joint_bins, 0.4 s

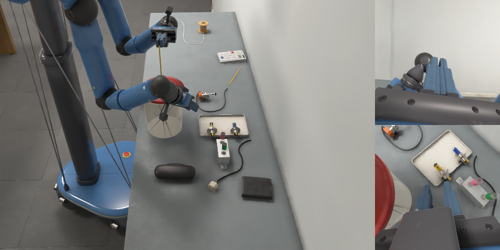R joints 36 2 125 43 -109 -72, 459 -311 190, 50 43 -75, 79 -59 19, 23. L joints -36 10 121 78 -63 131, 342 -217 421, -14 -98 16, -99 15 0, 3. Torso joints 693. Base. Camera 403 -1454 1096, 2 75 -66, 100 -4 0

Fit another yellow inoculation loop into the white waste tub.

128 128 128 128 128 128 63 130 115 118 138 128 104 0 128 128 128 128
